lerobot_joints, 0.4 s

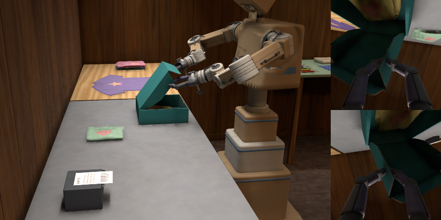R joints 68 44 -99 128 23 -58 -10, 487 -108 191, 86 40 -32, -33 91 26, 0, tips 0 -5 145, 0 10 146. L joints 80 42 -115 128 31 -60 -6, 485 108 190, 86 -40 -32, 33 91 -27, 0, tips 0 7 144, 0 -8 146. Torso joints 461. Base. Camera 746 1788 628, -13 -94 -32, -99 14 0
{"right_j1.pos": 67.5, "right_j2.pos": 44.2, "right_j3.pos": -98.5, "right_j4.pos": 128.1, "right_j5.pos": 22.7, "right_j6.pos": -58.5, "right_j7.pos": -10.3, "right_grip.pos": 0, "right_thumb_x.pos": 0.0, "right_thumb_y.pos": -5.2, "right_thumb_z.pos": 145.4, "right_index_x.pos": 0.0, "right_index_y.pos": 9.7, "right_index_z.pos": 146.3, "left_j1.pos": 79.9, "left_j2.pos": 41.8, "left_j3.pos": -114.9, "left_j4.pos": 128.3, "left_j5.pos": 30.8, "left_j6.pos": -59.6, "left_j7.pos": -5.7, "left_grip.pos": 0, "left_thumb_x.pos": 0.0, "left_thumb_y.pos": 6.6, "left_thumb_z.pos": 144.3, "left_index_x.pos": 0.0, "left_index_y.pos": -8.2, "left_index_z.pos": 146.5, "t1.pos": 460.9, "forward.pos": 0.0, "left.pos": 0.0, "turn_left.pos": 0.0}

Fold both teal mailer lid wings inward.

{"right_j1.pos": 60.1, "right_j2.pos": 42.5, "right_j3.pos": -102.8, "right_j4.pos": 127.0, "right_j5.pos": 42.9, "right_j6.pos": -52.2, "right_j7.pos": -29.4, "right_grip.pos": 0, "right_thumb_x.pos": 0.0, "right_thumb_y.pos": 4.0, "right_thumb_z.pos": 141.7, "right_index_x.pos": 0.0, "right_index_y.pos": -11.3, "right_index_z.pos": 134.3, "left_j1.pos": 70.1, "left_j2.pos": 39.7, "left_j3.pos": -117.1, "left_j4.pos": 127.2, "left_j5.pos": 52.9, "left_j6.pos": -54.0, "left_j7.pos": -28.5, "left_grip.pos": 0, "left_thumb_x.pos": 0.0, "left_thumb_y.pos": -1.9, "left_thumb_z.pos": 140.7, "left_index_x.pos": 0.0, "left_index_y.pos": 11.3, "left_index_z.pos": 134.9, "t1.pos": 460.8, "forward.pos": -0.1, "left.pos": 0.0, "turn_left.pos": 0.0}
